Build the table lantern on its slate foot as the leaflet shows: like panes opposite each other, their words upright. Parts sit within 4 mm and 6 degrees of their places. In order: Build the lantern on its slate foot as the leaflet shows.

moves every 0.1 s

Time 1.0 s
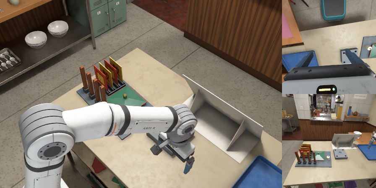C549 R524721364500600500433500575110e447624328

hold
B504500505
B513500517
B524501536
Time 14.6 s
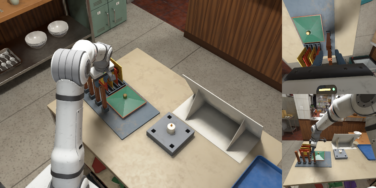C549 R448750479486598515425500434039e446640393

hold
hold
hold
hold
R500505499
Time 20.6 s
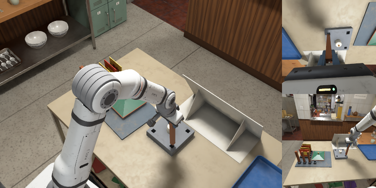C549 R531751420525596515429507570017e468630364

hold
R500504500499501500500
R501509500
R501512500
R500511500
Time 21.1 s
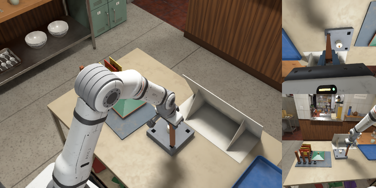C549 R531754420525596514430508571017e470631366

R499508499
R499506500
hold
R499502500
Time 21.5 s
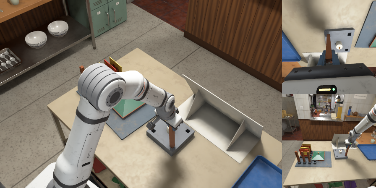C549 R531757420525596514430508571017e471632367

R498501500500500501500
R499502500500500502500
R502502499500500504500
R505504499500500505500
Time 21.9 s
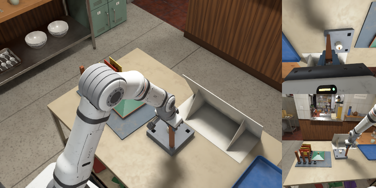C549 R531758420523596514430507571017e472633367

R507505500500500506500
R507507500500500506500
R506508500500500505500
R504509500500500503500
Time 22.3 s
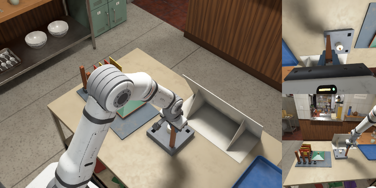C549 R534760420516598514429501571017e476635369

R502509500
R501509500
R500507500
R500505500
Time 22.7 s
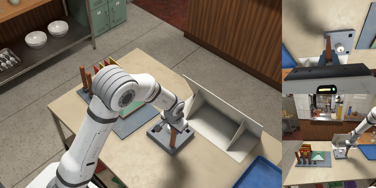C549 R534764420515598514429500571017e479637371

R500502500
hold
hold
R500501500500500500523
hold
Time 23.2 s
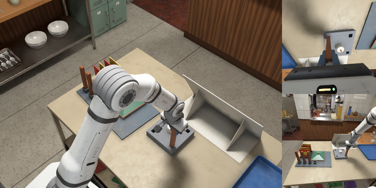C549 R534764420515598514429500571017e479637371

hold
hold
hold
hold
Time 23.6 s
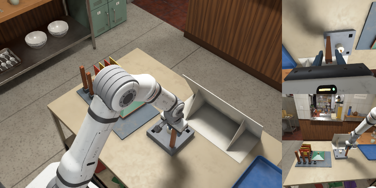C549 R534765420515598514429500571040e479637371

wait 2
R500491499
R500482499
R500474500
R498472501
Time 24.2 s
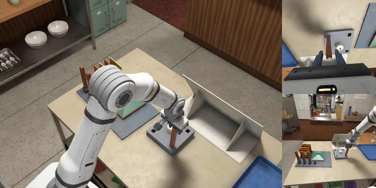C549 R534759420515598514429500571040e476635368

R492472506
R483476511
R470481521499501501500
R459486529
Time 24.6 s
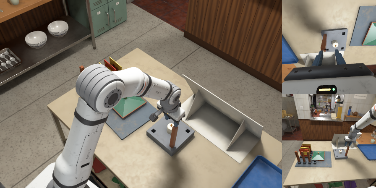C549 R528749425514598514430500571040e469631366

R452491534499501501500
R451494535
R451496535500501501500
R451497536500501501500
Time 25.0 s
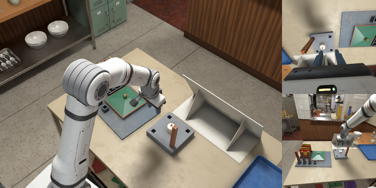C549 R509746439514598513431501572040e461630370

R451497535500501501500
R451497535500501501500
R451497536
R451497536500501501500
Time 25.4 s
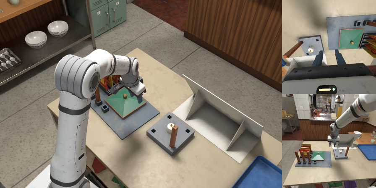C549 R489745453514598512432501573040e454631376

R451497536
R451497535500501501500
R451498536501501500500
R452500536501501500500
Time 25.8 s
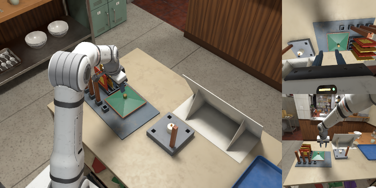C549 R469744467514598512433501574040e447634384

R452502536
R453505536501501500500
R453509535
R457512533501501500500
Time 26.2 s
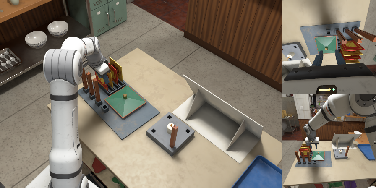C549 R450746482515598512434501575040e440641394

R467512526
R479510517501501500500
R490506508
R497502502501500500500
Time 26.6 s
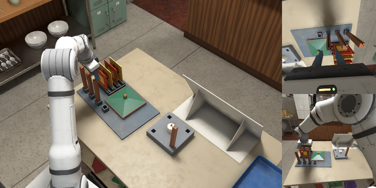C549 R440750490515598512435501576040e435646401

hold
hold
hold
R500505500
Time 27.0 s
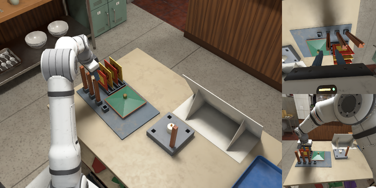C549 R440750490515598513435500576040e435646401

R500511500
R501519499500499500500
R501524500
R500524499
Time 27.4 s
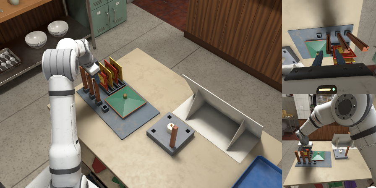C549 R440755490515598513434500575040e435648403

R500521500
R500516500
R500512499
R500506500
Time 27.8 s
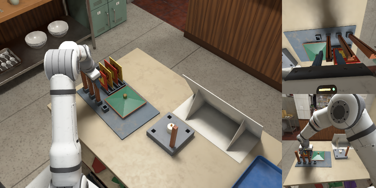C549 R440764490515598513434500575040e435651406

hold
R500500500
R500500500500500500460
hold
hold
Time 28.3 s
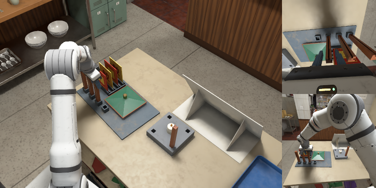C549 R440764490515598513434500575036e435651407

hold
hold
hold
hold
hold
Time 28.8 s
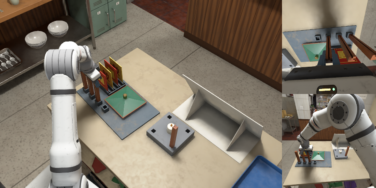C549 R440764490515598513434500575017e435651407

R500494500
R500487499
R500476500
R500471500
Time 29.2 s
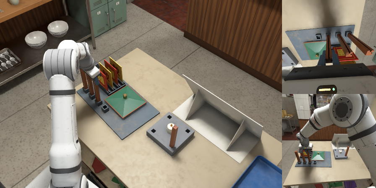C549 R440758490515598513434500575017e435649405

R500473500
R500481499
R500490500
hold
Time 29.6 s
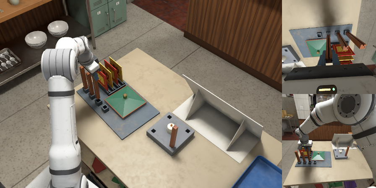C549 R440751490515598513434500575017e435646401

hold
hold
R507499496500500499500
R516497493
R532495487500500499500
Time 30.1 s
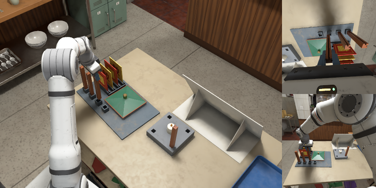C549 R443751488516598513434501575017e436645400

R544494483500499498500
R552495480
R553495480501499498500
R554495480501499498500
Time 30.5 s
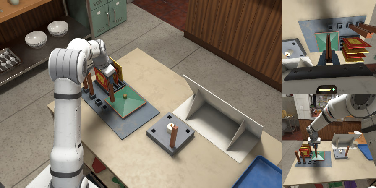C549 R462749481517597514433501574017e444641395

R555495481500499498500
R555495482500500498500
R555497482500500498500
R555497482500499497500
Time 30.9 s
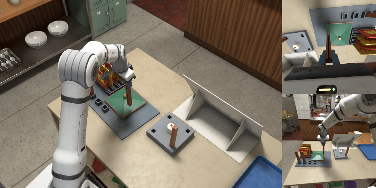C549 R484748474519597515432502574017e453639390

R556497483
R556498483499499498500
R556499483
R555499482500499498500
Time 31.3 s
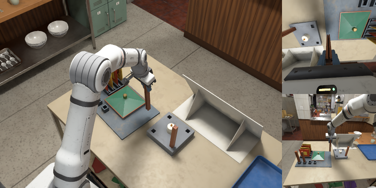C549 R507747467521597514431504573017e462639387

R554499481
R553501479500499498500
R553502478
R552503475499499498500
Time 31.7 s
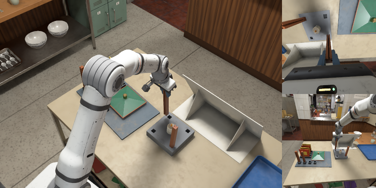C549 R529747459523596515430505572017e471640384

R550504472
R546506468
R541508468500500499500
R530507473499499499500
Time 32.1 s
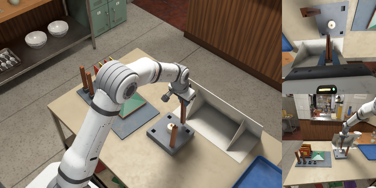C549 R547750447524596515430507571017e480642380

R518505481
R507502490
R502501496
hold
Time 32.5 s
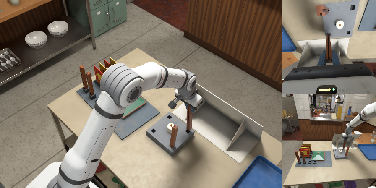C549 R552751441524596514429508570017e483643379

hold
hold
R500504500
R500508500
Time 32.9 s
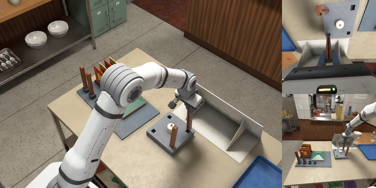C549 R552752441524596514429508570017e483643379

R500511500501500500500
R499511500
R499509500
R499506500
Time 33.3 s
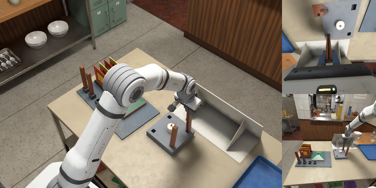C549 R552756442524596515429507570017e484644380

R499503500
R498502500
hold
R499502500500500502500
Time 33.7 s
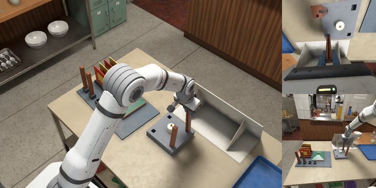C549 R552757442525596515429507570017e484644380

R503503500500500504500
R505503500500500505500
R507505500500500506500
R507506500500500506500
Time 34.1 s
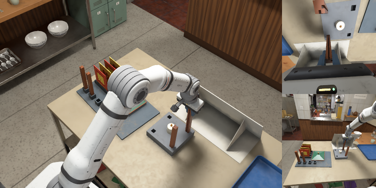C549 R554759442518597514429503571017e487647381

R506508500
R504509500500500503500
R502509500
R501509500
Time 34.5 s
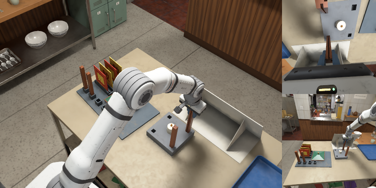C549 R555763442514598514429500571017e491650382

R500508499
R500505500
hold
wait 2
R500500500500500500523
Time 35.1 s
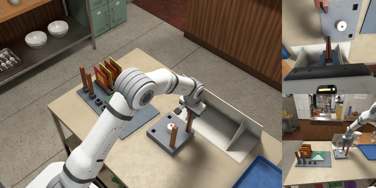C549 R555764442514598514429500571017e491651383

hold
hold
hold
hold
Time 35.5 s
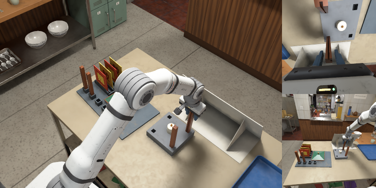C549 R555765442514598514429500571040e492651383

hold
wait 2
R500492500
R500484500
R500475499
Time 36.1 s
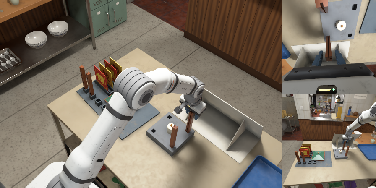C549 R556762442514598514429500571040e491650382

R498472500
R492472503500498500500
R483476508500495500500
R468482515500490500500
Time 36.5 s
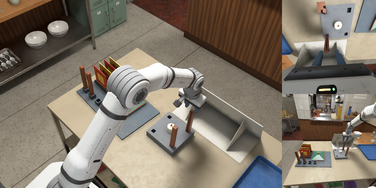C549 R552751443514598515427500568040e486645379

R455487521500486500500
R448491524500484500500
R446493525500483500500
R445496525500483500500
